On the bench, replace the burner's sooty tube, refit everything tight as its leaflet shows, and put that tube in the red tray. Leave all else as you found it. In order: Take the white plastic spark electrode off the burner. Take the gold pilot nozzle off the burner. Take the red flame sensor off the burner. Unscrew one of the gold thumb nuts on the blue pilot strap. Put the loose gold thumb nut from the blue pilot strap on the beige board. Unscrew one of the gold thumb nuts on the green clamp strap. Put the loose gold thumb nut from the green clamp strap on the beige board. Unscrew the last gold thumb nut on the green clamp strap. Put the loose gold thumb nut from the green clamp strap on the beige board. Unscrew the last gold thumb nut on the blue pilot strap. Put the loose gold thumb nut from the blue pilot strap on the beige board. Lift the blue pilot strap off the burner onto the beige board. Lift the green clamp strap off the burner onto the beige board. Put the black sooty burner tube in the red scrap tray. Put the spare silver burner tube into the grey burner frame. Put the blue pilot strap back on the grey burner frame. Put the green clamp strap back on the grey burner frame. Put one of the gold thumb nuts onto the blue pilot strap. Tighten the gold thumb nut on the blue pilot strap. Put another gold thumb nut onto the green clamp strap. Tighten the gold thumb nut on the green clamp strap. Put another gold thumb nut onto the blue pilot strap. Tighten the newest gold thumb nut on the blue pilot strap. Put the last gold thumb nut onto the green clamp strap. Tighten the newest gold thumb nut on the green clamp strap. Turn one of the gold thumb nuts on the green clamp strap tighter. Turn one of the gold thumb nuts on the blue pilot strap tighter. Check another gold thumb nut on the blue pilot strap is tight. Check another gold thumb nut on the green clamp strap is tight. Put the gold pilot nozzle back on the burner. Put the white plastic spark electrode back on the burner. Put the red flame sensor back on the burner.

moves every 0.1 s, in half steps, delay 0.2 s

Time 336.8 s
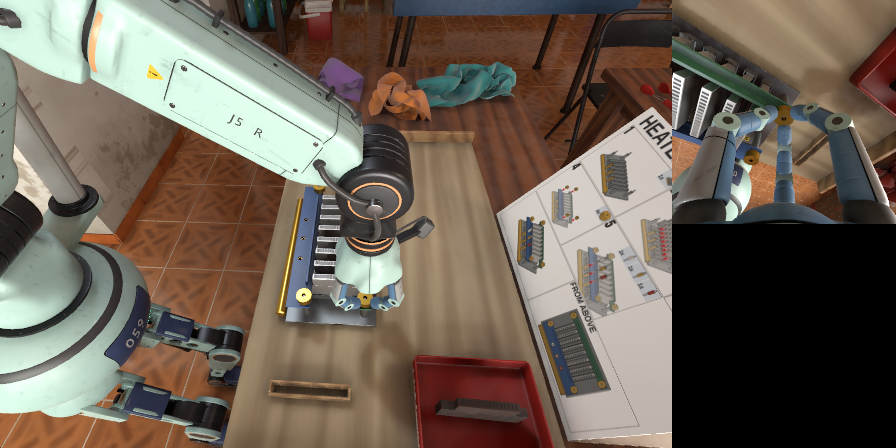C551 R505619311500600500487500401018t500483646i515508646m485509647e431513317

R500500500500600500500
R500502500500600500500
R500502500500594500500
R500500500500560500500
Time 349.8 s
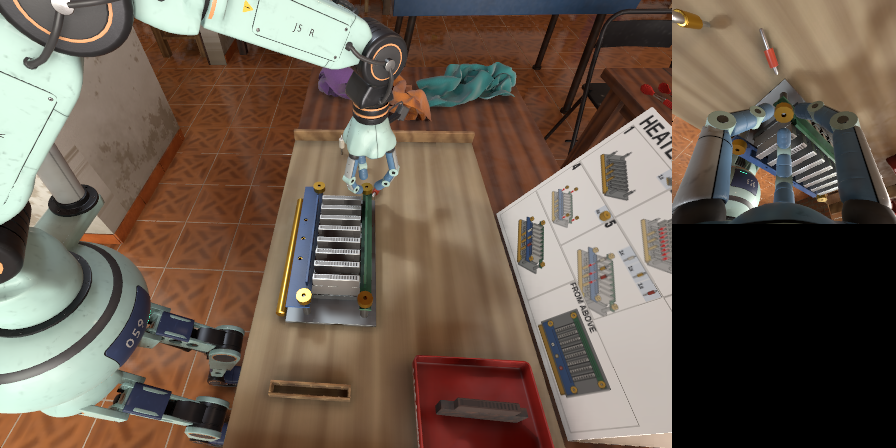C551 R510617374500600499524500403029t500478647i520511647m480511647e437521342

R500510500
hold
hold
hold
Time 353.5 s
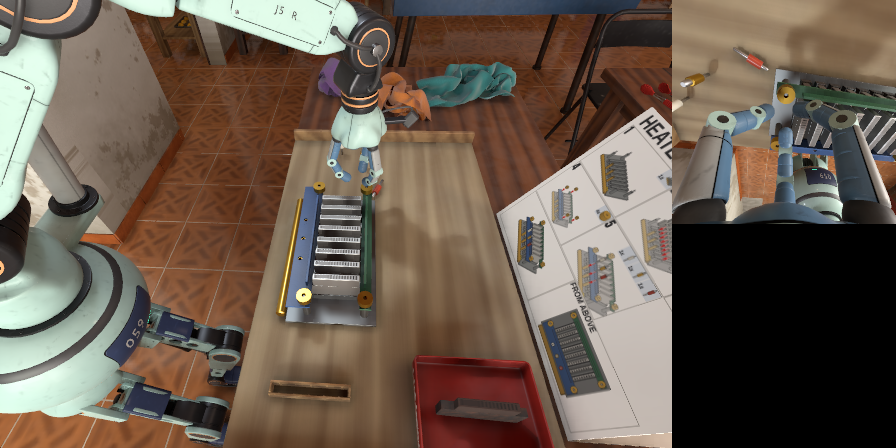C551 R504612374500600500464500407027t500479647i520509647m482512646e432517341

R431506504500412502500i500501500
R443514503500424502500
R462522503500442500500
R480524503500468500500
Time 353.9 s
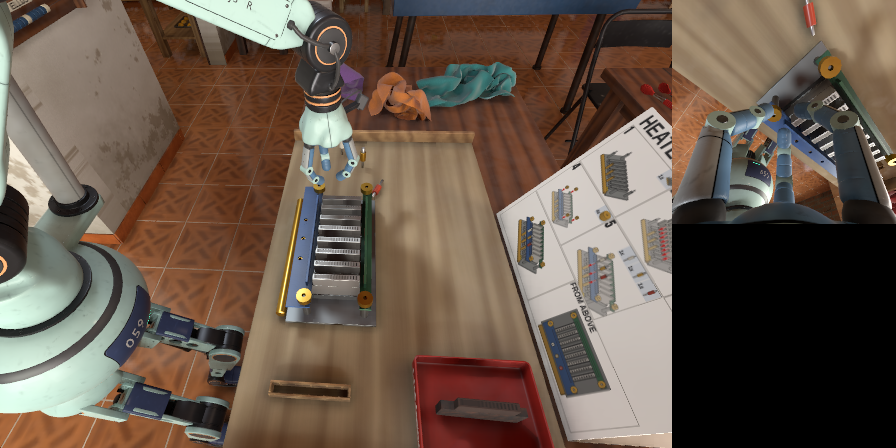C551 R488613375500600500535500406029t500478647i520511646m481511646e422508338

R492522500500490502500
hold
R500504500
hold
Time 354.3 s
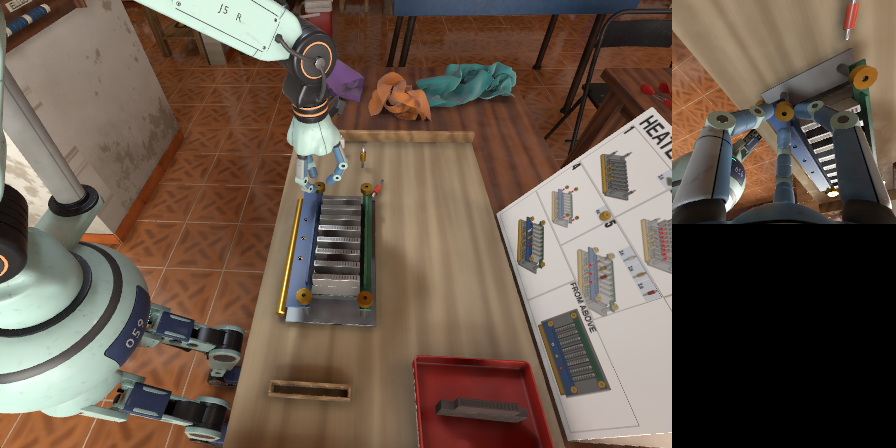C551 R485617375500600500548500412029t500478647i520511646m481511646e422508338

hold
hold
hold
R502500500
R502502500
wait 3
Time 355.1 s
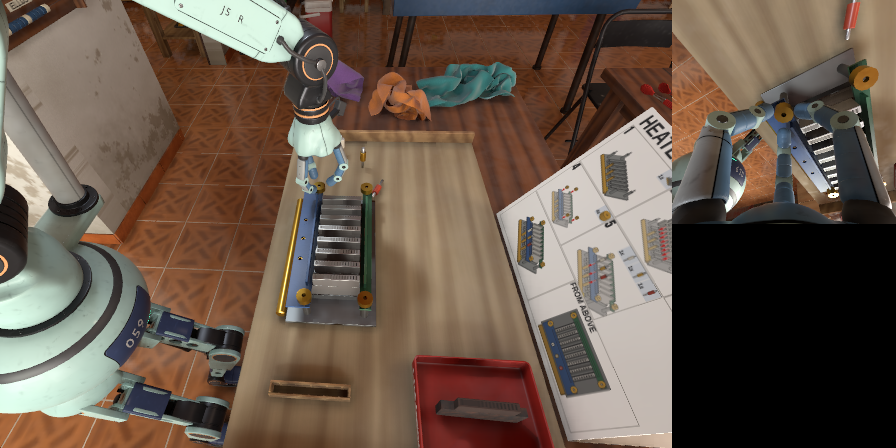C551 R486617375500600500548500412029t500478647i520511646m481511646e422508339

R500504500
R500508500
R500510500
R500510500
R500506500
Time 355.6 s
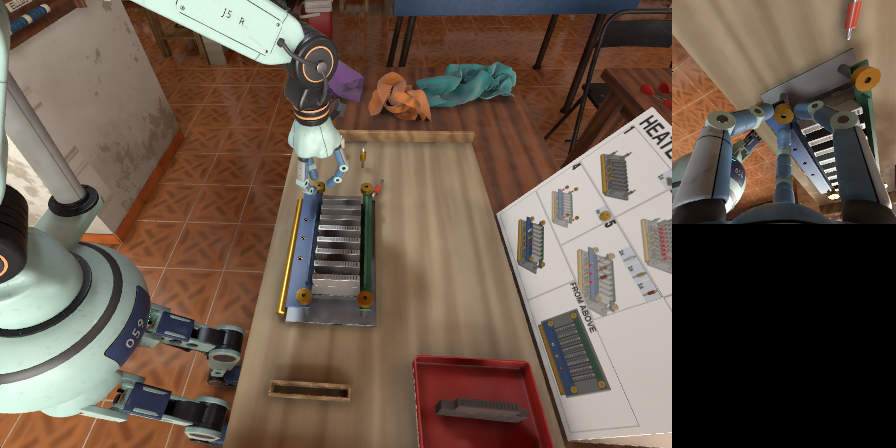C551 R486619375500600500548500412029t500478647i520511646m481511646e423509339

hold
hold
R500500500500502500500t500505500i496498500m504498500
R500502500500504500500
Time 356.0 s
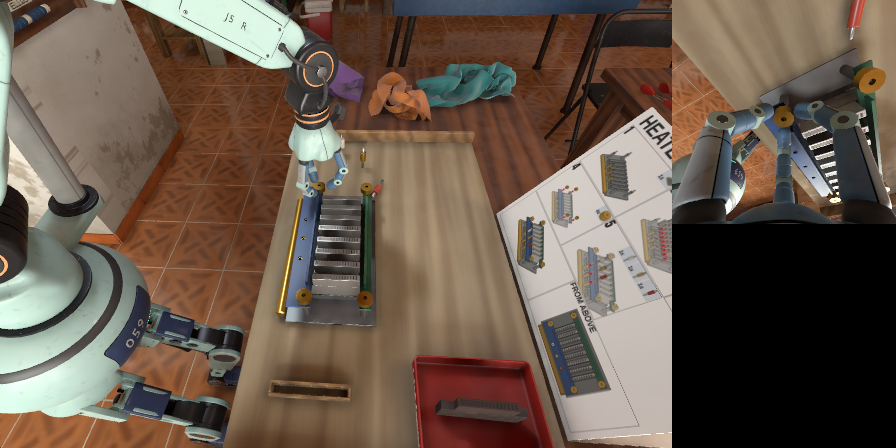C551 R486620375500600500548500412029t500478647i520511646m481511646e423509339

R500502500500504500500t500505500i496498500m504498500
R500502500500504500500t500501500i496498500m504497500
R500500500500506500500t500503498i497498498m503498498
R500500500500508500500t500509495i489494494m511493494
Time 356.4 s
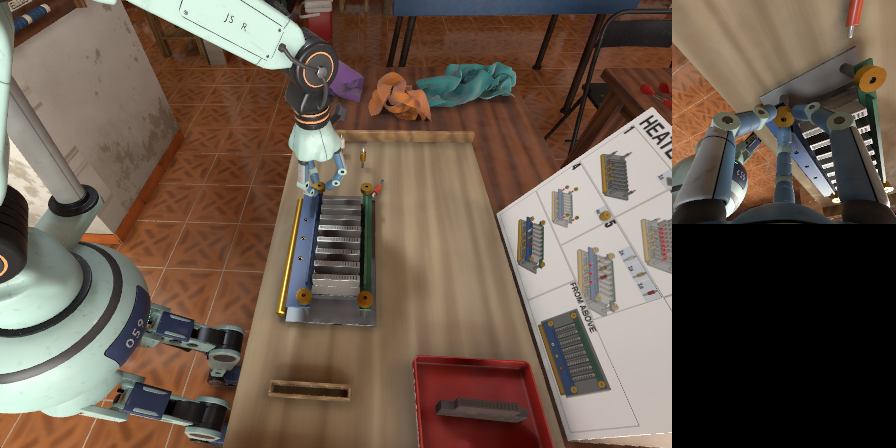C551 R486620375500600500546500411022t500482647i517509647m484510647e423509339

R500502500500520500500t500515492i482490489m517489489
R500500500500536500500t500516492i481489488m519488488
R500500500500560500500i481490489
R500498502500582500500m516486489
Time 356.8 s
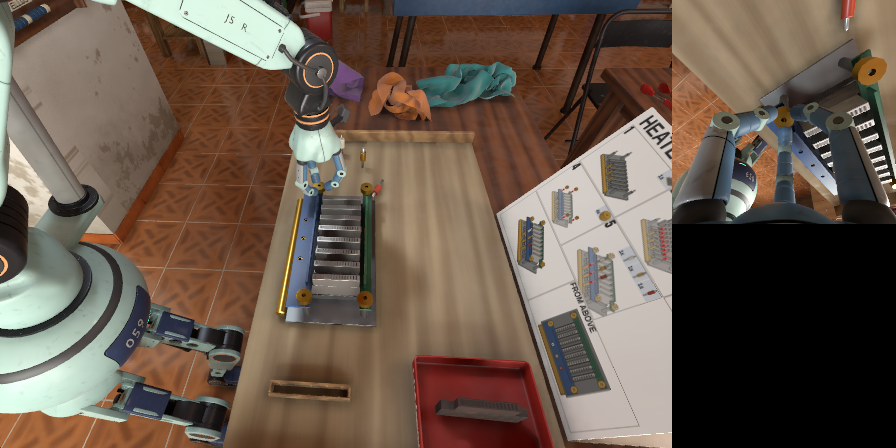C551 R486620375500600500535500406018t500483646i515508646m486510646e423509339

R502498501500590500500i480492489
R502500500500586500500i479493489m514485490
R502498500500554498500
hold
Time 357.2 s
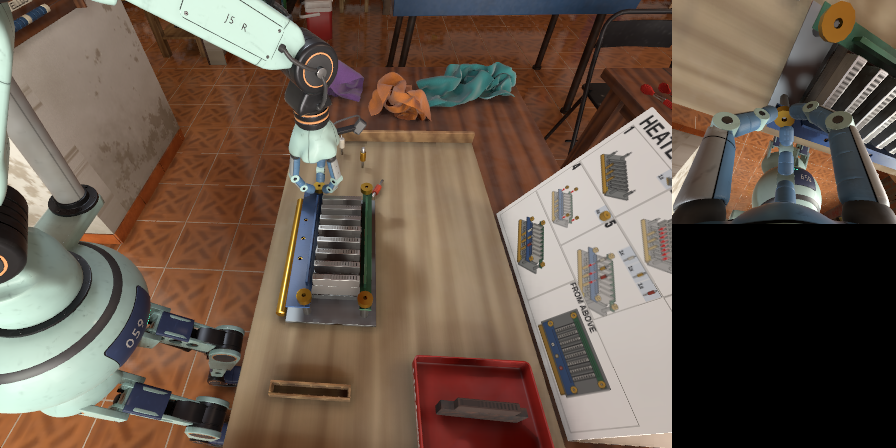C551 R485620375500600500476500403018t500483646i516506646m487511645e423509339

Ri478494489m514484490
hold
R500500500i478495489m513483490
hold
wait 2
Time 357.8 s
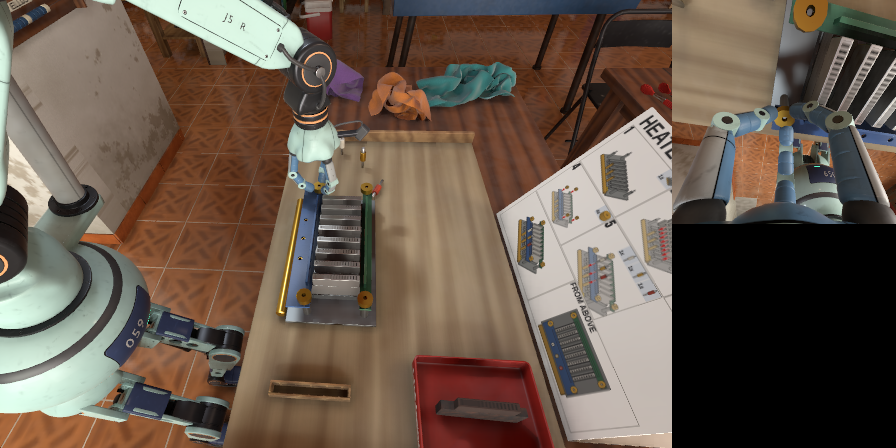C551 R485620376500600500461500408018t500483646i517506646m487511645e423509339

R501500498t500513494i480495490m513489492
R503498497t500505498i491498497m505495497
Rt500499500i501500500m500501500
R502496500500504500500t500497500i502501500m498502500
R502482500i502502500m498501500
R501468496500496500500
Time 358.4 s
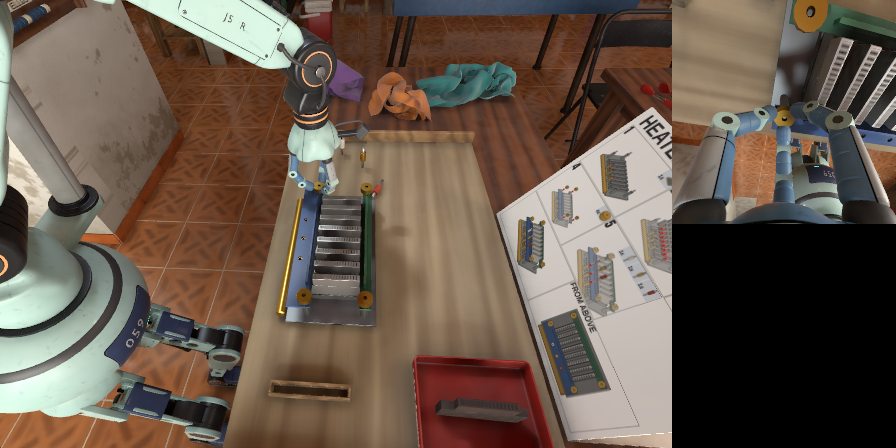C551 R485620375500600500461500408021t500481646i518507646m484509646e423509339

R498464476500480500500t500499500m499501500
R495470452500462500500t500499500i501502500m498501500
R493480421500440500500t500498500i500502500m498502500
R494490397498422500500i500502500
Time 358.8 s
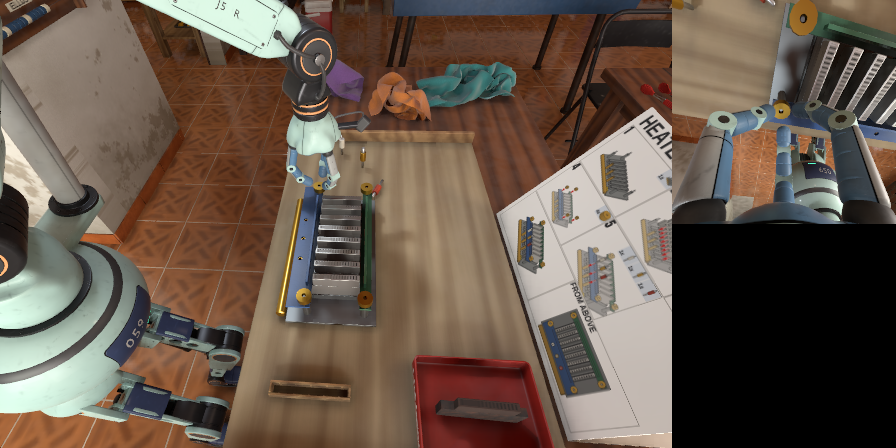C551 R486614373500600500466500406024t500480646i519508646m483509646e420507337

R493496384498412500500m499501501
R492498383499404502500t500499501
R492500383498402500500i500501500
R492502383498404500500
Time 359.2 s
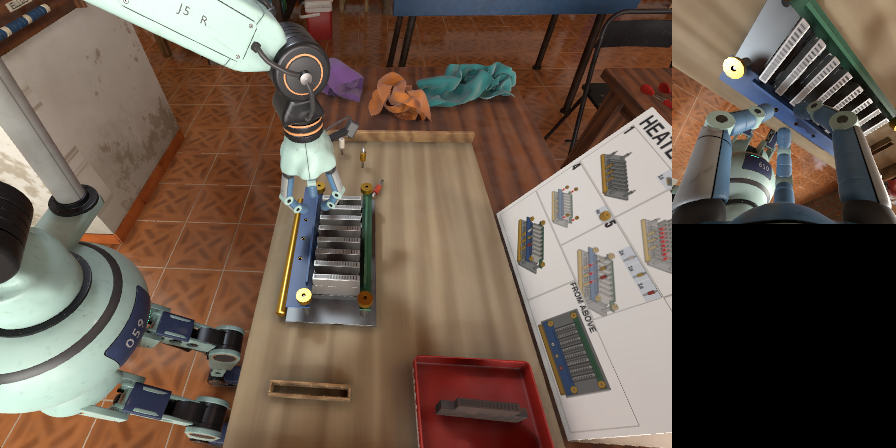C551 R484612352501600501520500402028t500478646i519510646m481511646e414502328

R491502385498408500500
R490506391498416500500
R494514415498436500500
R497522443496454501500
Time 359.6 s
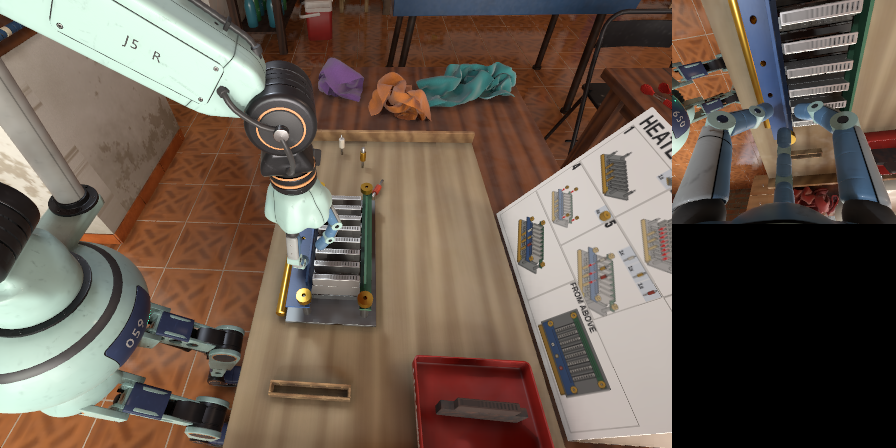C551 R482612327500600501580501440029t500477647i519511646m481511647e410500321

R499526471496474501500
R500522492
R500512500
R500504500
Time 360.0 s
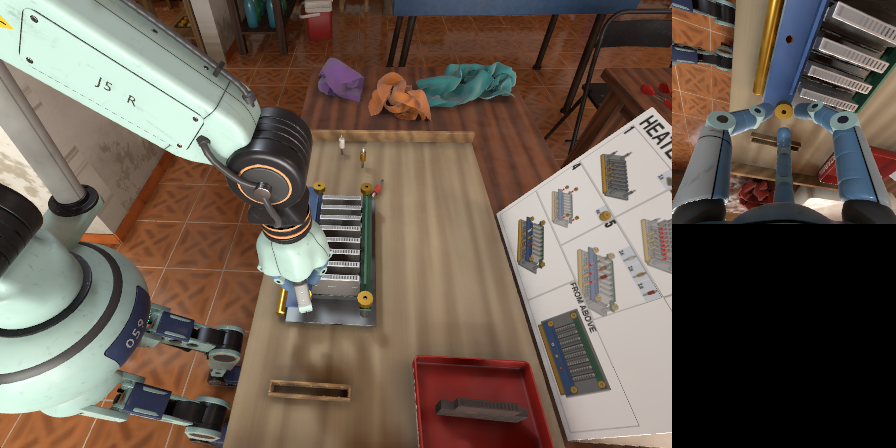C551 R481616313500600500596500472029t500477647i519511646m481511647e412501318

hold
hold
R500504500
R500508500
R500510500
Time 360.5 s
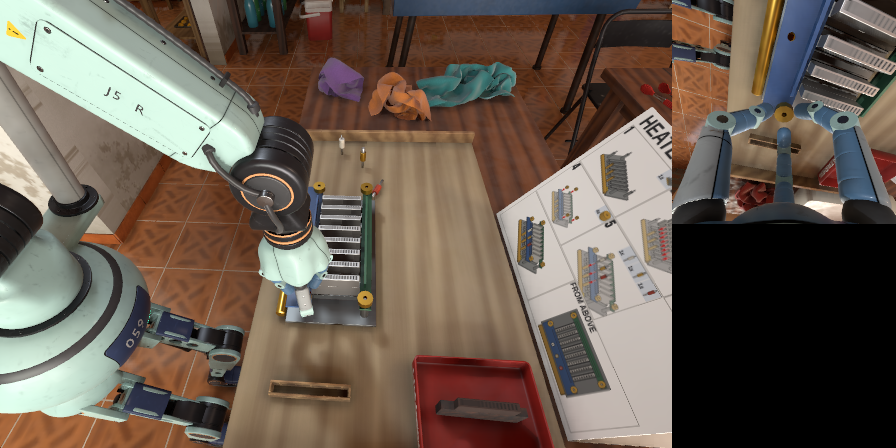C551 R481617313500600500596500472029t500477647i519511646m481511647e413501318

R500510500
hold
R500502500
hold
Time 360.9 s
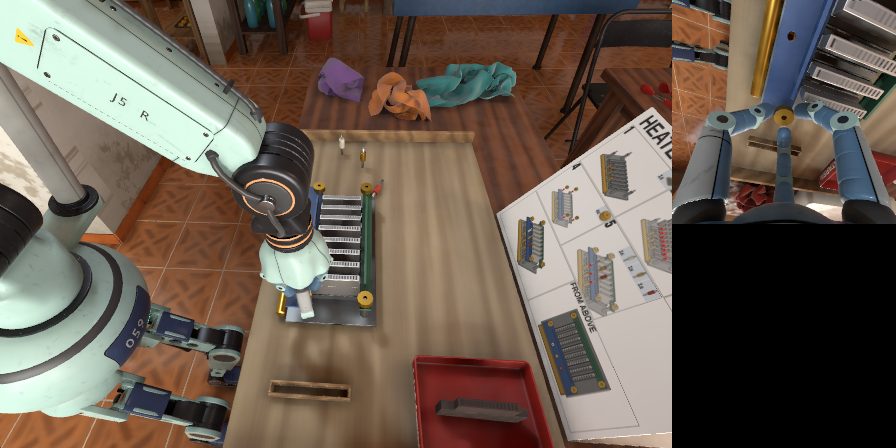C551 R481619313500600500596500472029t500477647i519511646m481511647e414502318

hold
R500502500500502500500t500506500i496498500m505497500
R500502500500504500500
R500502500500504500500t500506500m505497500
R500502500500504500500t500500499i496497500m505497499
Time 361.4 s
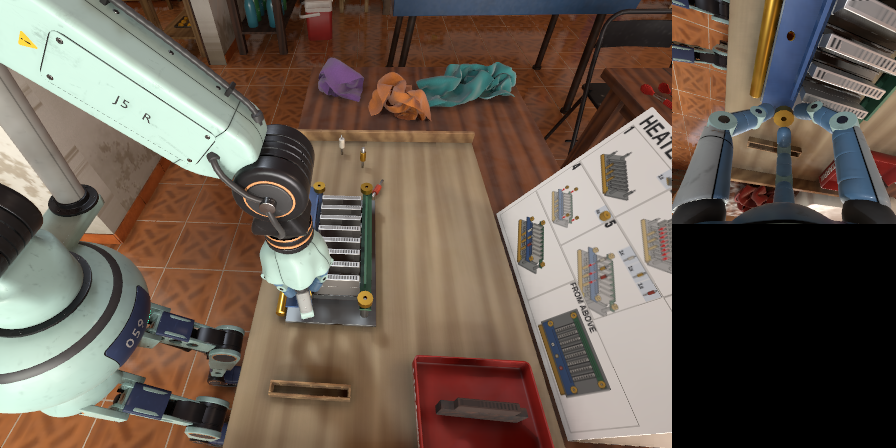C551 R481620313500600500596500471024t500480647i518510646m483510647e414502318

R500502500500506500500t500506498i495497498m506497497
R500502500500510500500t500512494i488493493m513492492
R500500500502520500500t500518492i481490488m519489488
R500500500502538500500t500518491i480489488m520488487
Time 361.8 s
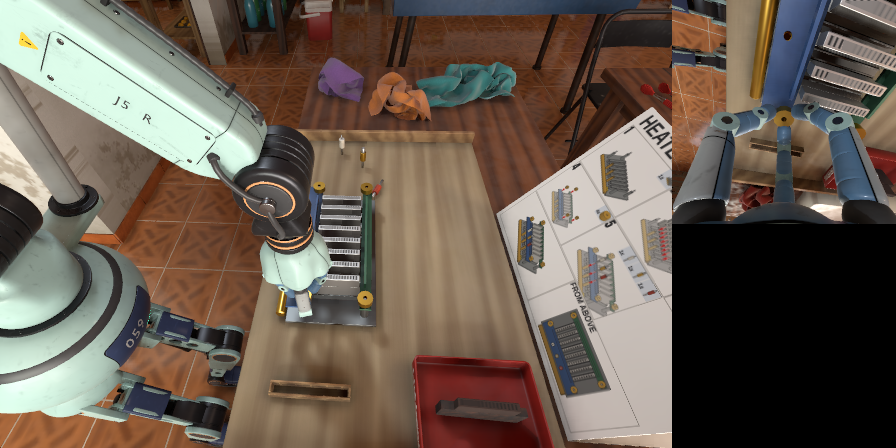C551 R481620313500600500595500467020t500481647i516509647m485509647e414502318

R500500500500568500500t500517492
R502500500500588500500t500513493i482494490m515487490
R502498500500560500500t500515493i478496489m515484489
R502498500500524498500t500516492i476497489m513481489
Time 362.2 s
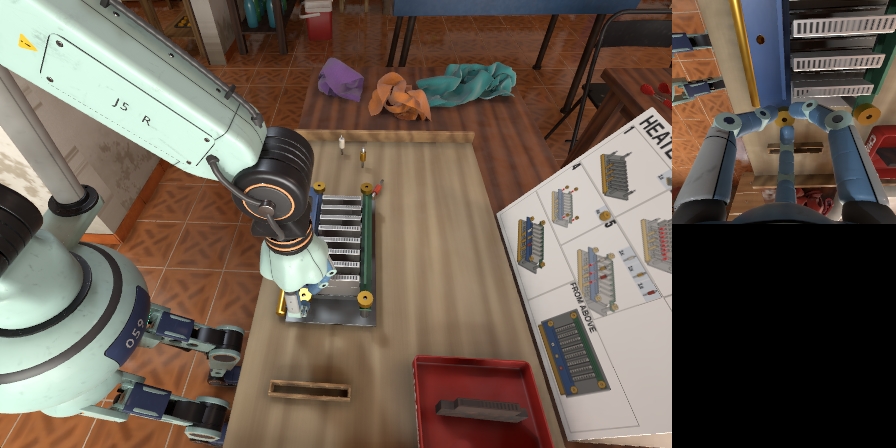C551 R481620313500600500575500434018t500484646i518505646m489512646e414502318

Ri476498489m512479489
Rm511478489
R502498501500500500500t500512494i483495492m511486492
Rt500504498i494499498m503494498
R502498500500498500500t500499500i501500500m499501500
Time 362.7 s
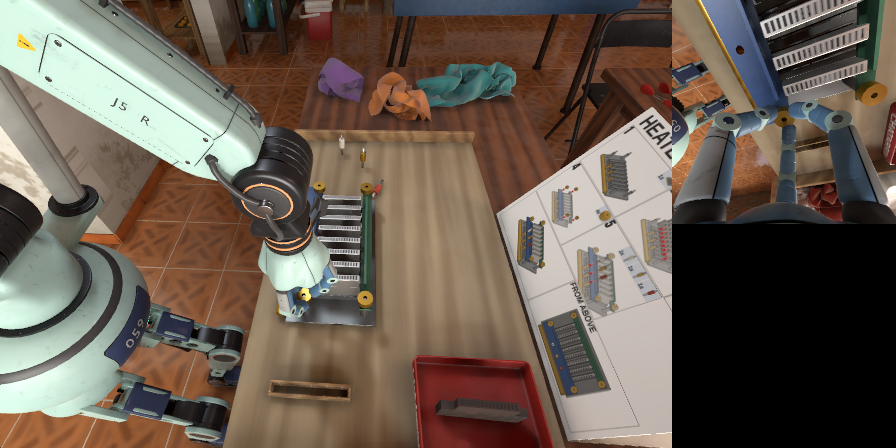C551 R481620313500600500562500421018t500483647i517505646m490513646e414502318

R500498500500500500500t500497500i503501500m497501500
R500496502500504500500t500497500i504502500m496502500
R500482500
R504468499500494500500i501500500
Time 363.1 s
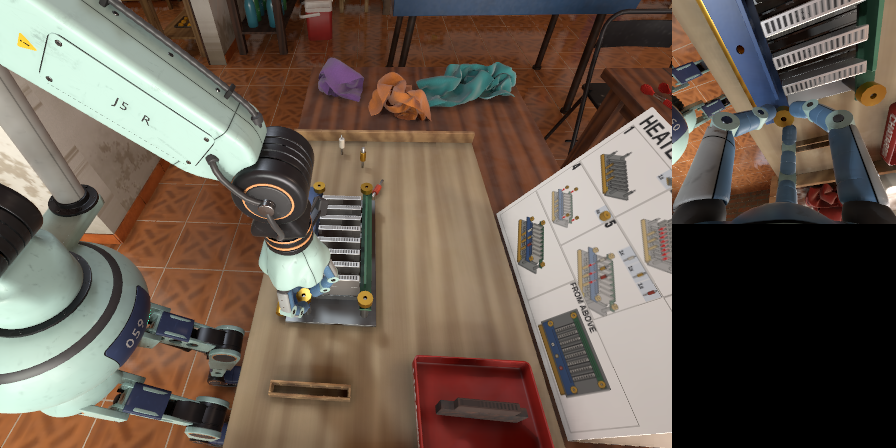C551 R481620313500600500562500421022t500480647i519505646m489514646e414502318

R526462498500470500500t500499500i499502500m497499500
R553468498500442500500i498503500m496497500
R581482495500416500500i499504501m496497501
R595496494498402500500m497498501
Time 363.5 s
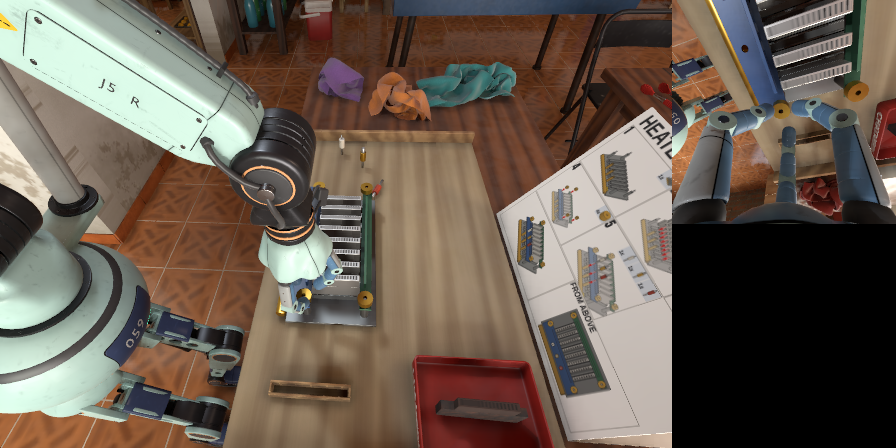C551 R483614313500600500568500427027t500478647i521507646m486515646e413501318

R583514494498416500500i500502500m498499500
R561524496500438500500m499499500
R533526498500466498500m499499500
R510522500500488498500
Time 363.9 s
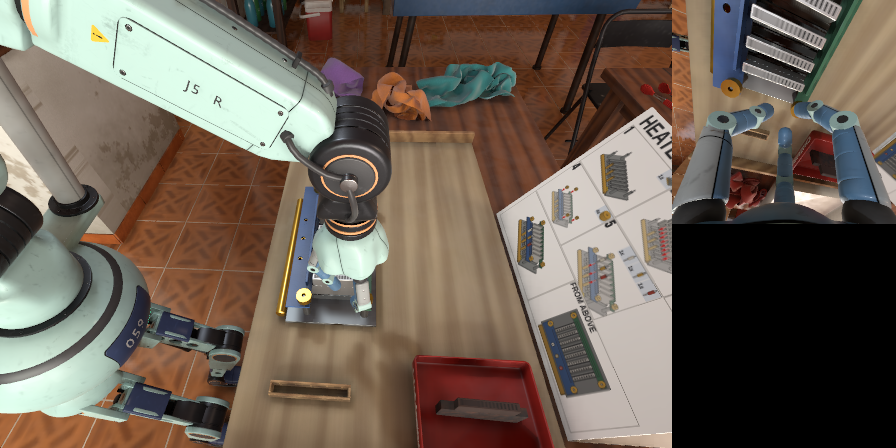C551 R501613312499600500598501483028t500478647i520510647m482512647e425509317

R500514500
hold
hold
hold
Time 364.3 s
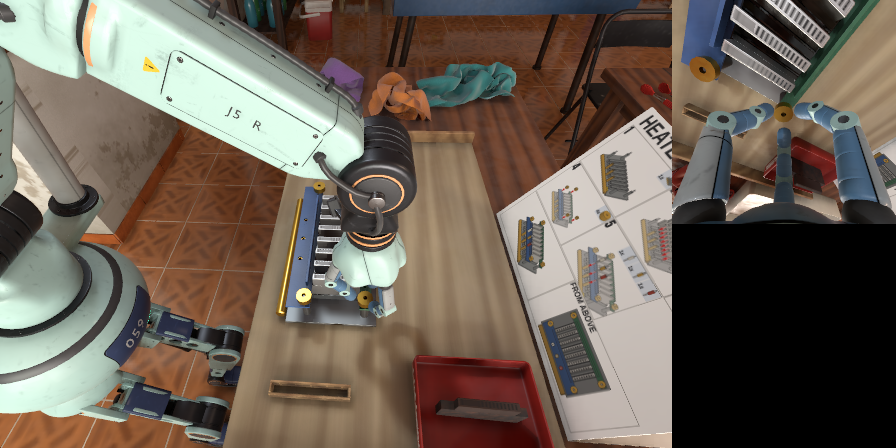C551 R506617312500600500600500499029t500478647i520511646m481511647e430512317

R498502500
R498508500
R500510500
R500510500
R500506500
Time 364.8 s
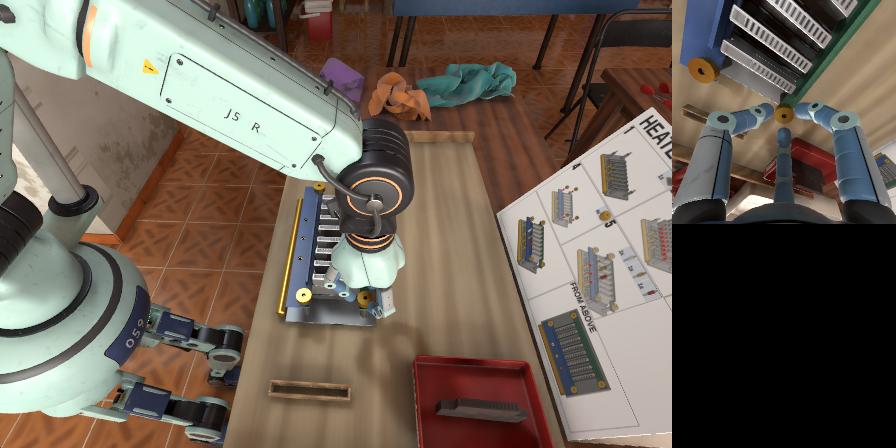C551 R505619312500600500600500498029t500478647i520511646m481511647e431512317

hold
hold
R500500500500502500500t500506500i496498500m504497500
R500502500500504500500
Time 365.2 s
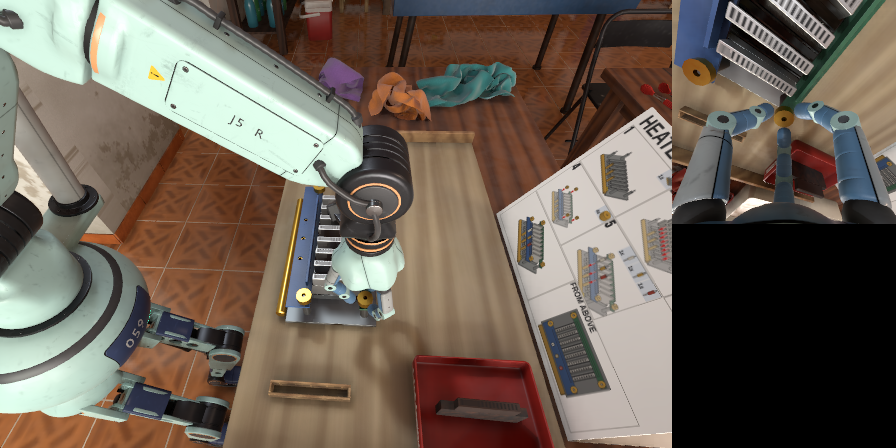C551 R505620312500600500600500498029t500478647i520511646m481511647e431513317

R500502500500504500500t500506500m505497500
R500500500500504500500t500500499i496498500m505497500
R502500500500506500500t500503499i499500500m502499499
R502502500500510500500t500509496i492496496m509495495
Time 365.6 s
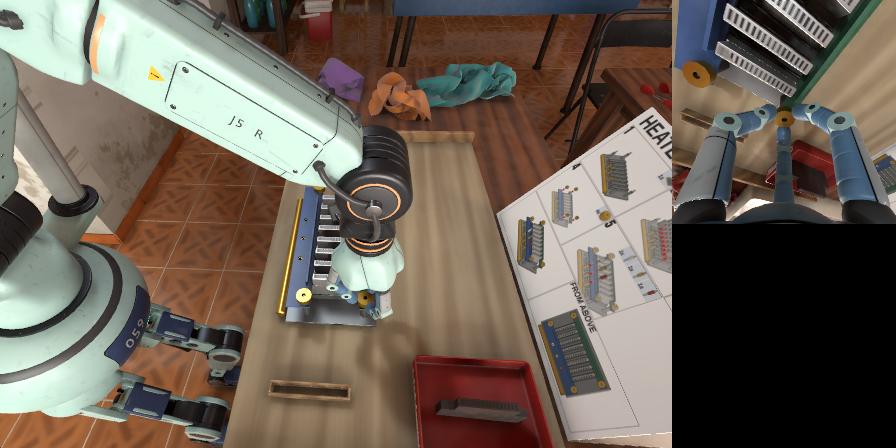C551 R505620312500600500600500496021t500482648i517509647m484509647e431513317

R500502500500520500500t500516493i485492491m516491490
R500500500500538500500t500519491i480489488m520488488
R502500500502568500500t500515493i483491491m516489490
R502500500501588498500t500512494i485495493m512489492
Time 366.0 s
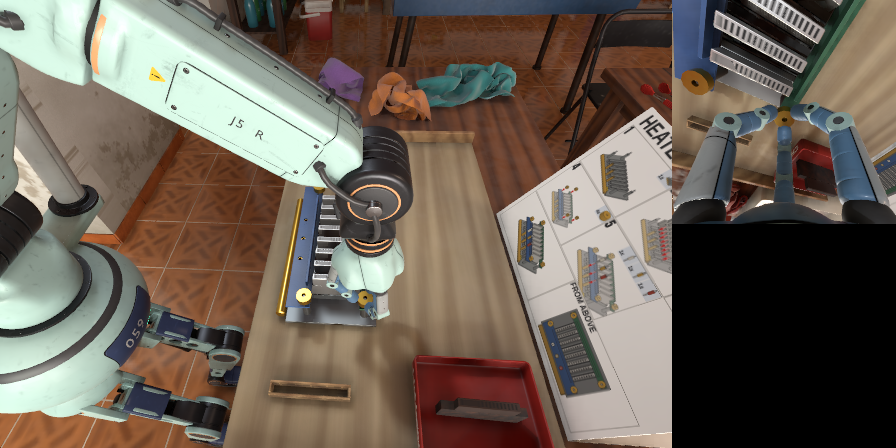C551 R505620312500600500599500483018t500483647i516508646m486509646e431513317

R500500500500562498500t500513494i482497492m513486491
R502500500500522500500t500515492i479499490m513483490
Rt500516492i476498489m514481489
R502498500i476499489
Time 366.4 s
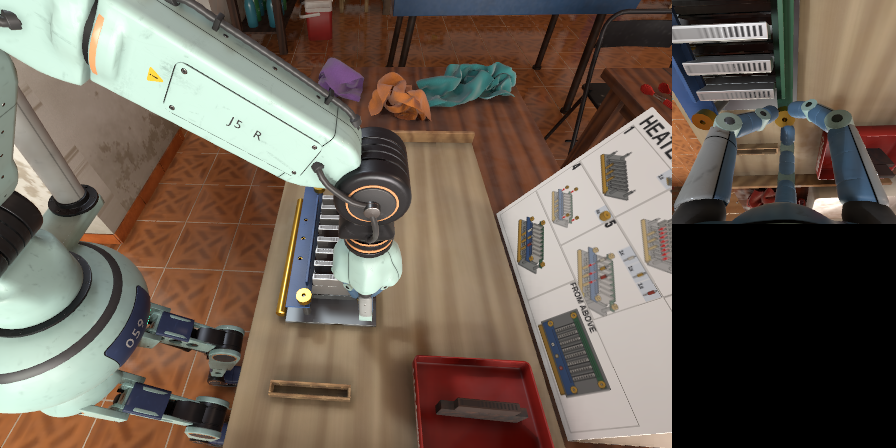C551 R505620312500600500580500440018t500484647i517504646m488512646e431513317

Rt500513494i484495492m513489492
Rt500504498i494500498m504495498
Rt500499500i501500500m499500500
Rt500497500i503502500m497501500
R500496500500502500500t500497500m497501500
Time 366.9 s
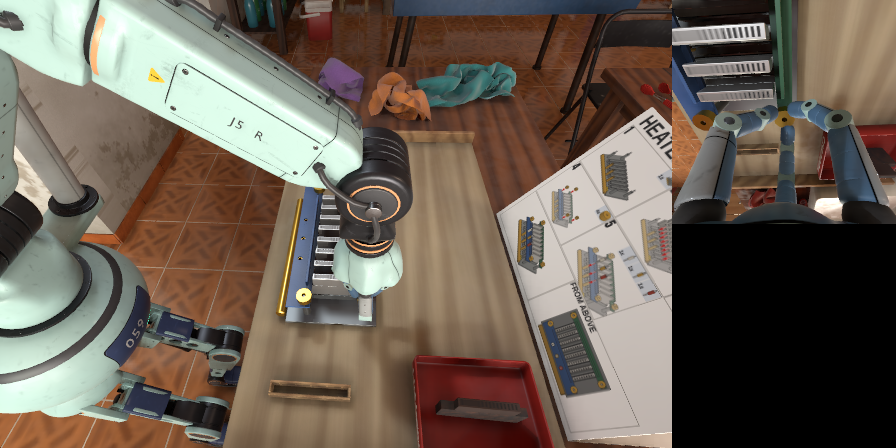C551 R505620312500600500580500440019t500483647i518504646m488512646e431513317

R500482500
R499466504500498500500i499500500
R500456525500494500500t500499500i499503501m498499500
R502452553500490500500i499504501m497498500
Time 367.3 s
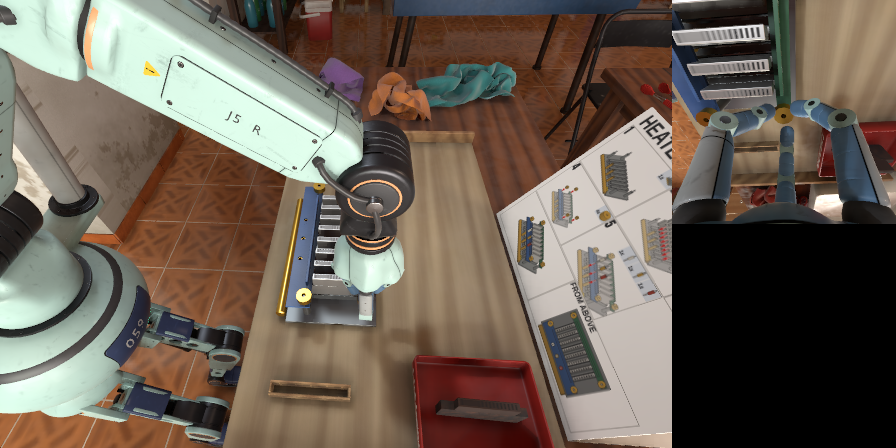C551 R506617312500600500580500439025t500480647i520505645m485513646e430512317

R505466587500484500500i499504501
R507482614500482500500i499503500
R508494626500480500500m499499500
R506500628500478500500
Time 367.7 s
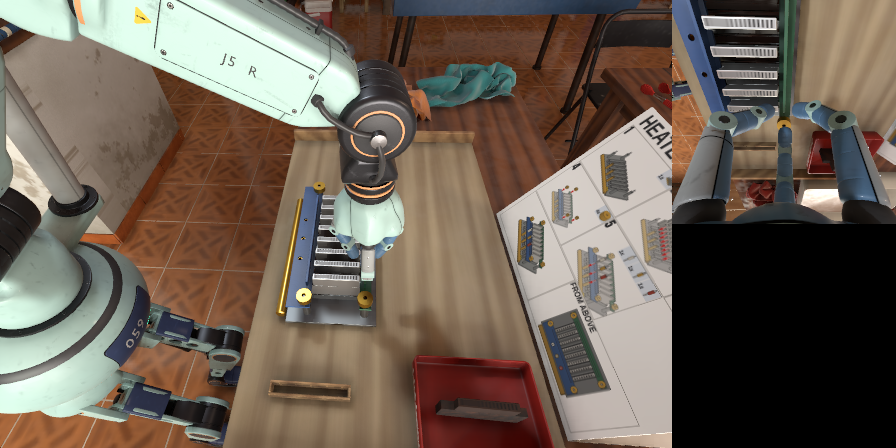C551 R506609326500600500585500447026t500479647i519509646m482512646e427510321

R506502626500478500500
R506500628502478501500
R508500628502478501500
R506500628502476500500
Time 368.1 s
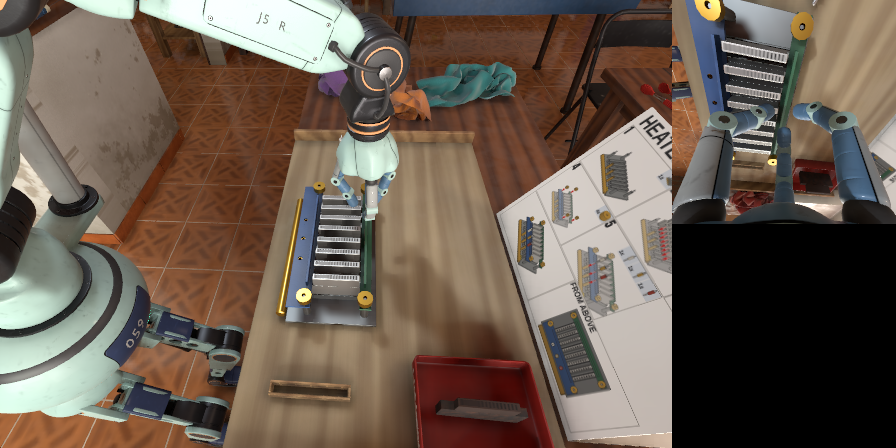C551 R508608354500600499592500462026t500479647i518510646m482511646e430512331

R506500626502478500500
R506502628502478500500
R506506626500478500500
R506510620500480500500
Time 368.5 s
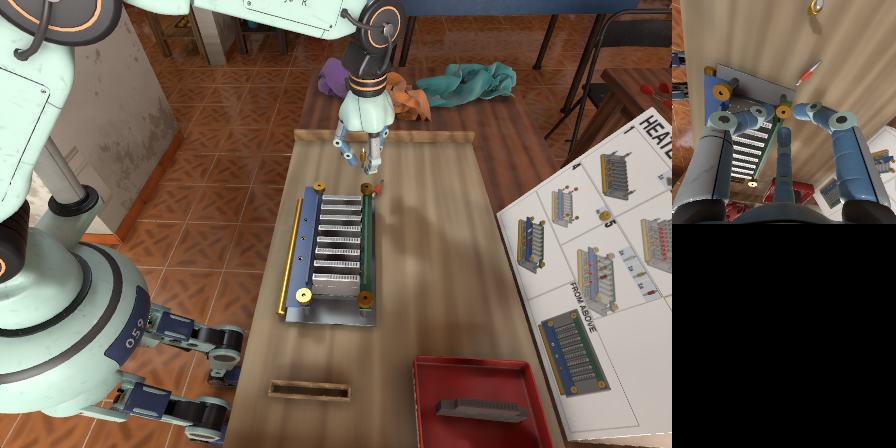C551 R509608382500600500598500478026t500479647i518510646m482511646e434519343

R505524598502484500500
R504538569502488500500
R502536533
R500526508
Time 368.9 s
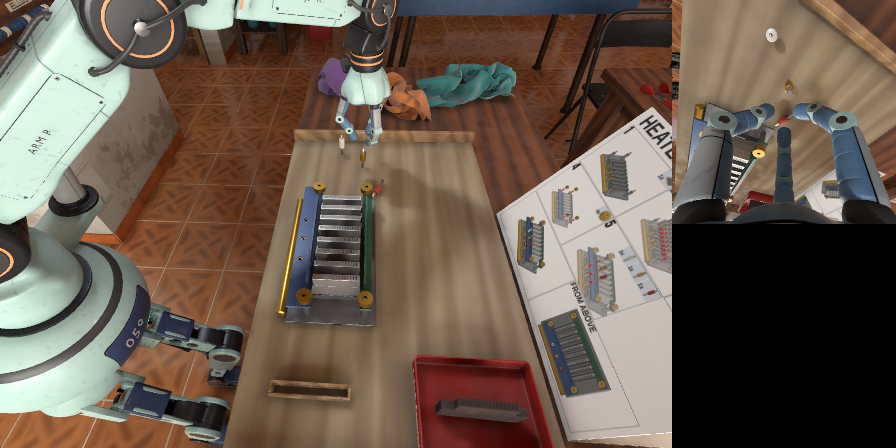C551 R510612406499600499600500492026t500479647i518510646m482511646e440532357

R500514500
hold
hold
hold
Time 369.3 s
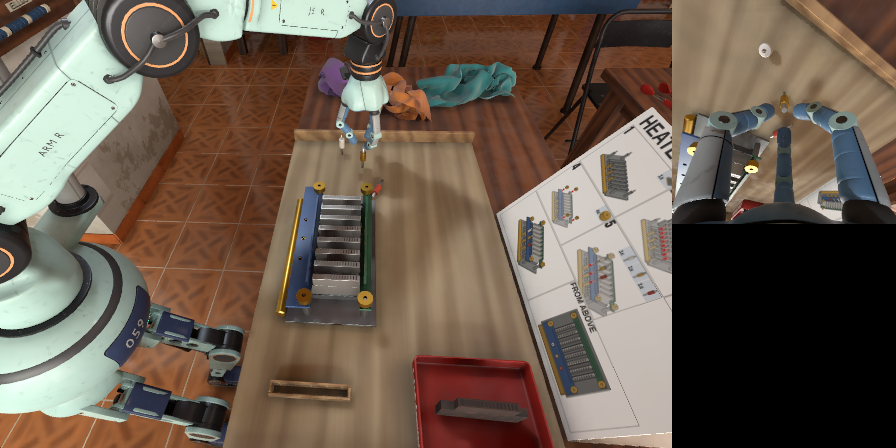C551 R511617408500600500600500493026t500479647i518510646m482511646e441536360

R500514500
R500528500
R500540500
R500544500
R500530500
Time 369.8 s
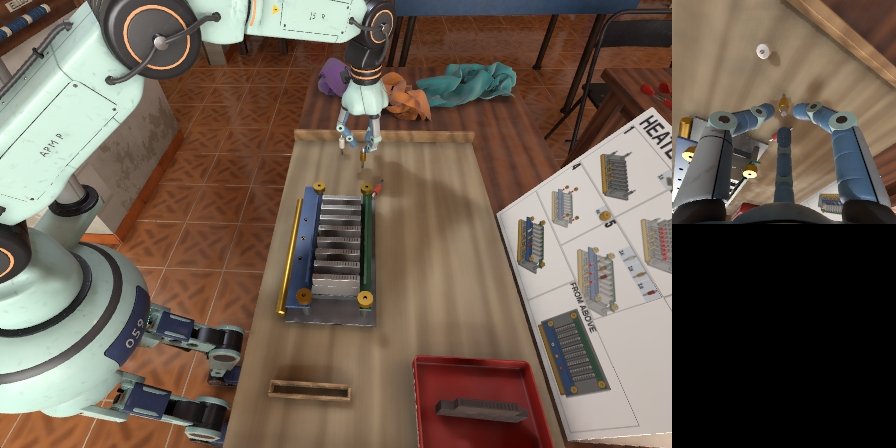C551 R511620408500600500600500493026t500479647i518510646m482511646e441537360

hold
R500500498
hold
Rt500506499i496498500m504498500
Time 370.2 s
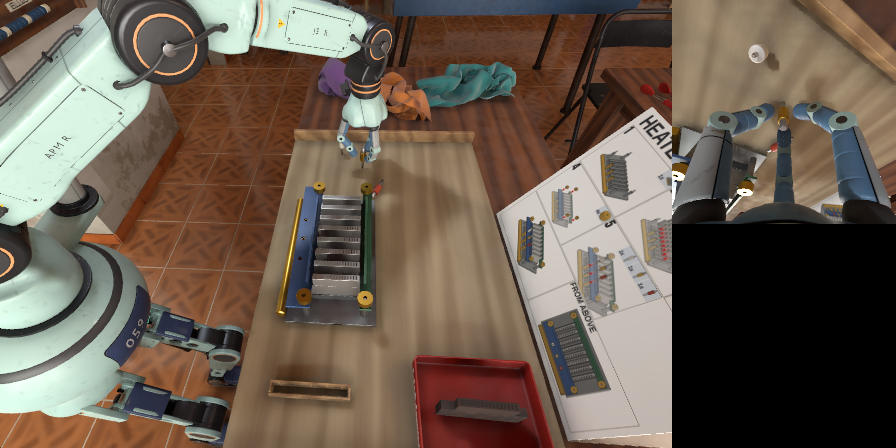C551 R511626408500600500600500493026t500479647i518510646m482511646e442539361

hold
Rt500505500m504497500
Rt500504500i496498500m504497500
Rt500504500i496498500m504497500
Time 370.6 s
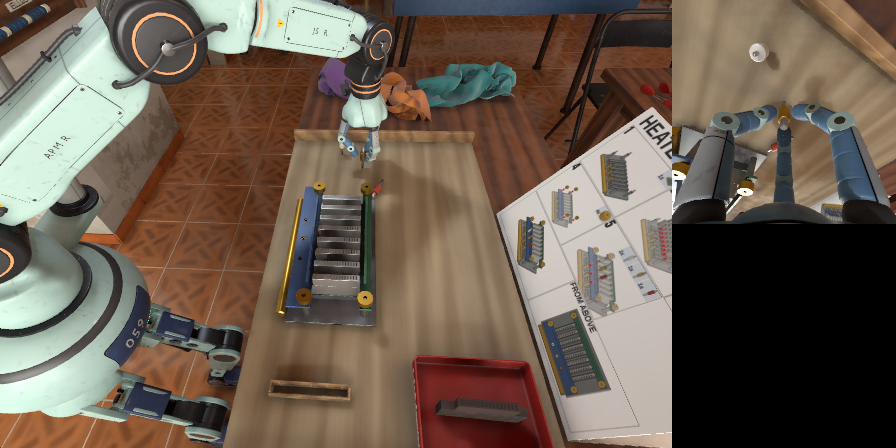C551 R511626408500600500600500493018t500484646i515509646m485509647e442539361

Rt500505500i496498500m504498500
Rt500504500i496498500m505498500
Rt500504497i493496496m507496496
Rt500513492i481489487m519489487
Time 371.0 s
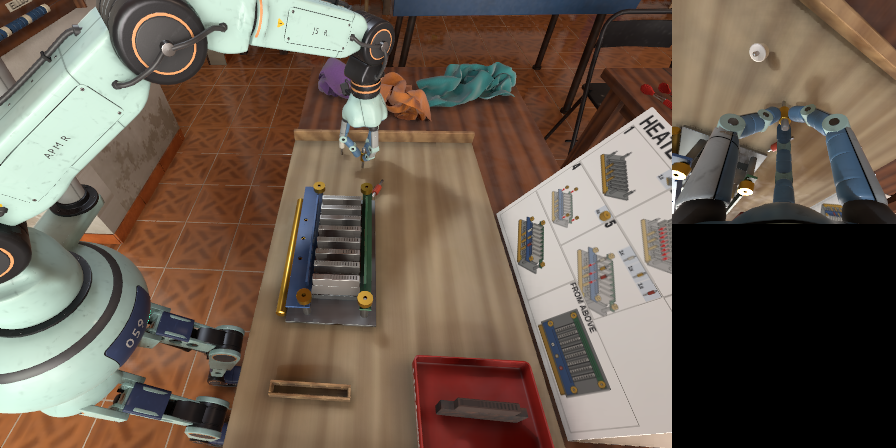C551 R511626408500600500600500493011t500488647i512507647m488507647e442539361

Rt500522485i471483476m529483476
Rt500524484i470483475m530483475
Rt500523485
Ri471483476m529484476
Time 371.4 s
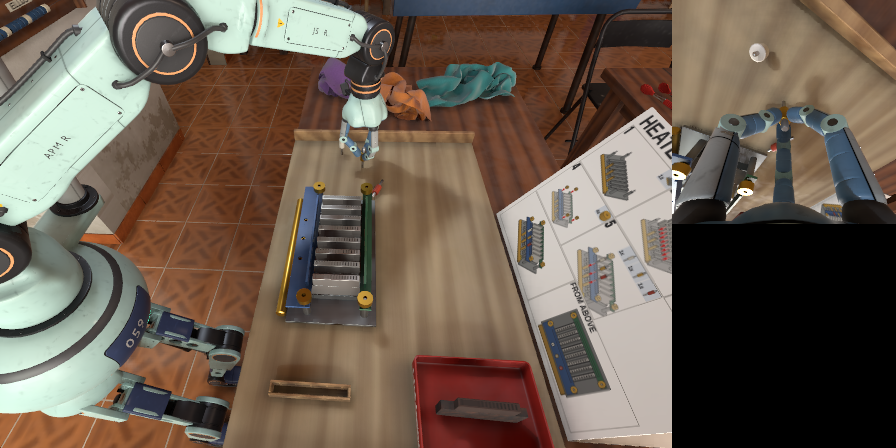C551 R511626408500600500600500493008t500489646i511506646m489505646e442539361

hold
hold
R500486500
R500468500
R500444500
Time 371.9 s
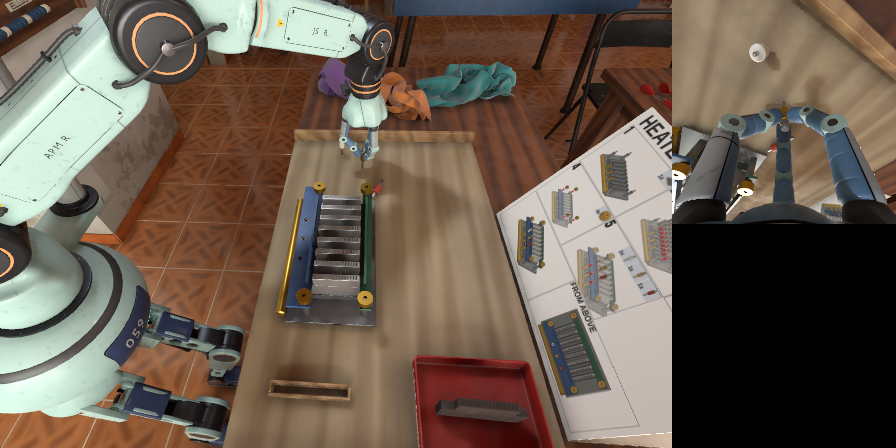C551 R511626408500600500600500493007t500489645i511506646m490505646e442539361

R497428497
R488428476
R476440450
R460462419
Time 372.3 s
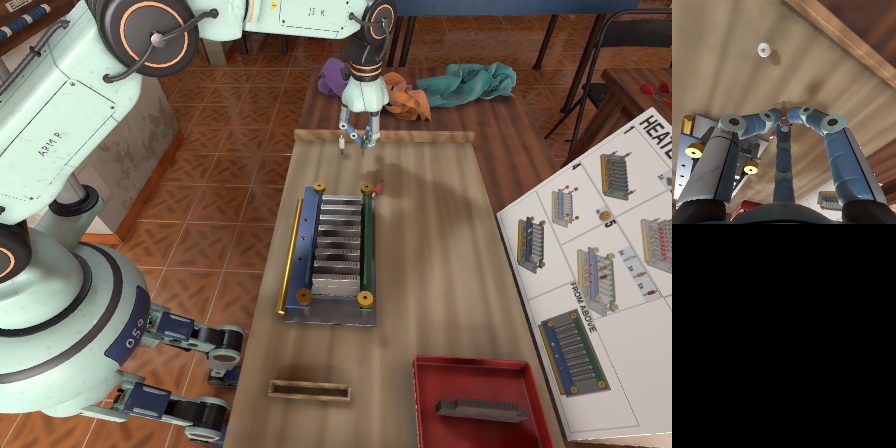C551 R511615408500600500600500493007t500489645i511506646m490505646e440535360

R448482395
R441492385
R443498384
R443500382
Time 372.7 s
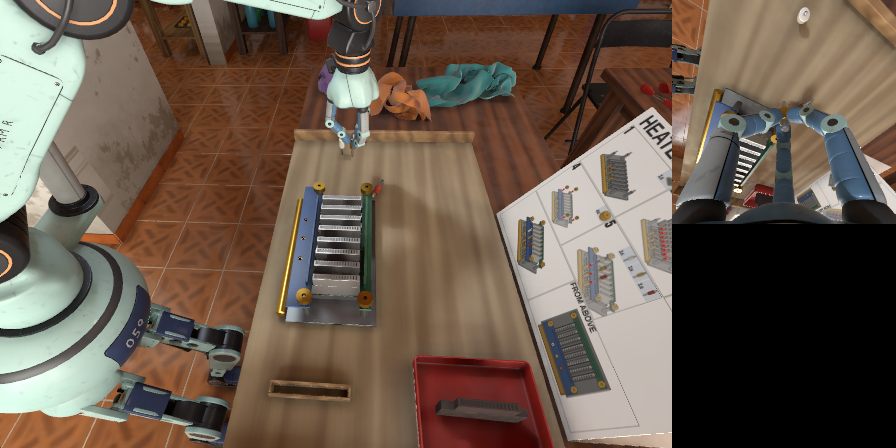C551 R502606391500600500600500493007t500489645i511506646m490505646e431518348

R443500384
R441500385
R445504390
R456512410498498500500
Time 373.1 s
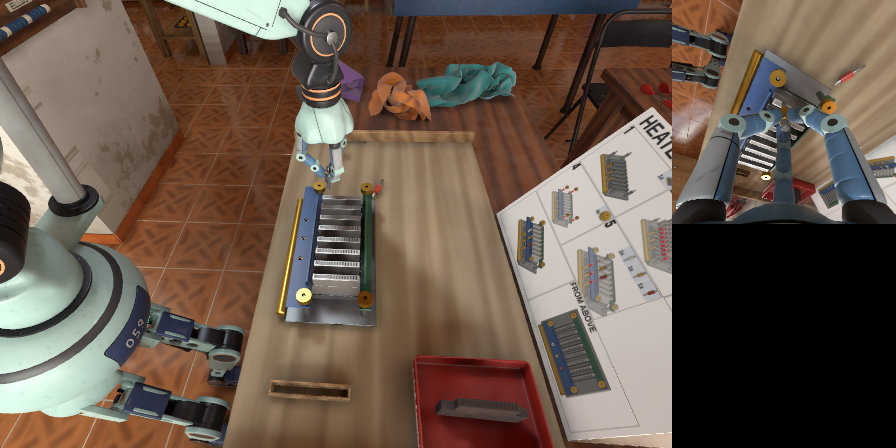C551 R489606366500600501600500493007t500489645i511506646m490505646e418505333

R468520434
R483524465
R495524489
hold
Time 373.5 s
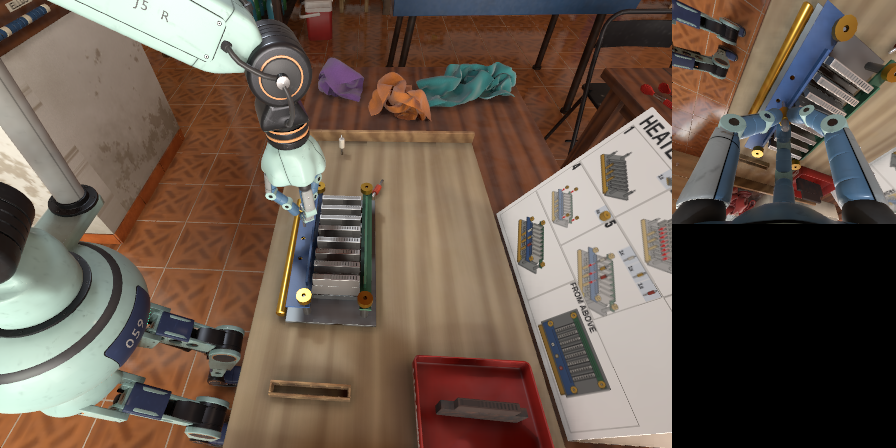C551 R479608346501600501600499494007t500489645i511506646m490505646e408499325

R502504500
hold
R500500500
hold
